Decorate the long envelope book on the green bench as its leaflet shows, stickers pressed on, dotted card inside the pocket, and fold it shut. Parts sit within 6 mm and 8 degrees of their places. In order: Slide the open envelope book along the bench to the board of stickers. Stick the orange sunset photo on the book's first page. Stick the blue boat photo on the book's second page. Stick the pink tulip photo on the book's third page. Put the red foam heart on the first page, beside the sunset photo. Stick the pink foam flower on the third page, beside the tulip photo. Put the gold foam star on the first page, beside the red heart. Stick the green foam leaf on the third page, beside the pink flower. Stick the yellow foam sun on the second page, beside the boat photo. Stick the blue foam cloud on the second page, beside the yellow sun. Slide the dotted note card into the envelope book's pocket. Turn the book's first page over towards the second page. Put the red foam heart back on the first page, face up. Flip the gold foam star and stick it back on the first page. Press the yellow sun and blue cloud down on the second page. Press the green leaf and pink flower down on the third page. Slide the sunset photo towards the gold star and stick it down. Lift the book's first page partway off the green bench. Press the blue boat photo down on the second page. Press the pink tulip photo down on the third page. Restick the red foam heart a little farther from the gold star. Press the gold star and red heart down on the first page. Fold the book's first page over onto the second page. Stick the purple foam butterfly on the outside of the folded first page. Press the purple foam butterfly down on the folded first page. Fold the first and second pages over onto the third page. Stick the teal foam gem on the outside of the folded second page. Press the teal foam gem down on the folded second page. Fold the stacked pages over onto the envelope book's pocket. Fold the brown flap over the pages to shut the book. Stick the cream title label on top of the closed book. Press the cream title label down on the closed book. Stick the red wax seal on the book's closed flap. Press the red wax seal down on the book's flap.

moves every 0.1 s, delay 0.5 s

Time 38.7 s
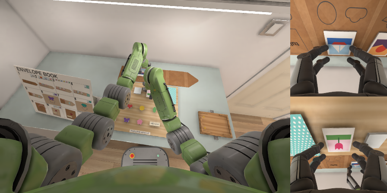C560 R511657355505594534401500514074t518455646i518544646m482545646r482455646e537628268 L493661404504594534401500513056t518536646i518464646m482465646r482535646e469603308 E500560

L467497457496500501500
L467497457496499501500
L467498457495499501500
L468498458495500501500
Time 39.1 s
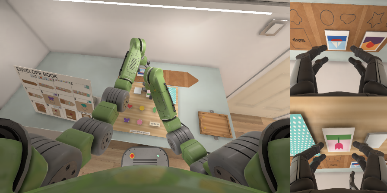C560 R511657355505594534401500514074t518455646i518544646m482545646r482455646e537628268 L489650398504594533401500513059t519538646i518463647m482463646r482537647e465607302 E500560

L474501466496500500500
L482503476497500500500
L491503487
hold
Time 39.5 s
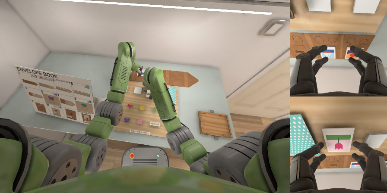C560 R511657355505594534401500514074t518455646i518544646m482545646r482455646e537628268 L475648380504595530401500512058t519537647i518463647m482463646r482537647e458615288 E500560

L500500499
L500500499
Rt500503500i500497500m500497500r500503500 L500500497t500497500i500503500m500503500r500497500
R500500501t500509500i500491500m500491500r500509500 L503500487499500501500t500495500i500508500m500505500r500495500
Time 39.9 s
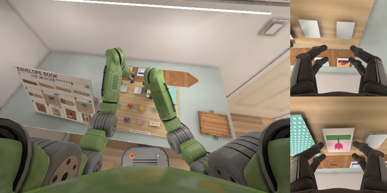C560 R511657355505594534401500514074t518455646i518544646m482545646r482455646e537628269 L465649368504596526401501512058t519537647i518463647m482463646r482537647e454618281 E500560

R500501502t500512500i500488500m500487500r500512500 L506500476t500495500i500510500r500495500
Rt500512500i500488500m500488500r500512500 L509501466498501500500t500495500i500505500m500505500r500495500
Rt500501500i500498500m500499500r500501500 L511502460498501500500t500495500i500504500m500505500r500495500
Rt500506499i500491499m500494499r500507499 L511502458498500501500t500496500m500505500r500495500
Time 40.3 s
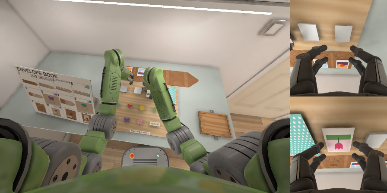C560 R511657355505594534401500514074t518455646i518544646m482545646r482455646e537628268 L465649367503597525401500512058t519537647i518463647m482463646r482537647e454618280 E500560

Rt500508498i500487498m500490498r500511498 L511502458497500501500i500506499r500495499
R501501500 L511502458497501500500t500494498i500511497m500509498r500490497e497501469
Re500500500 L511503459497501500500t500499500i500501500m500501500r500499500e495499468
Rr500502500 L509508466i500497501r500502501
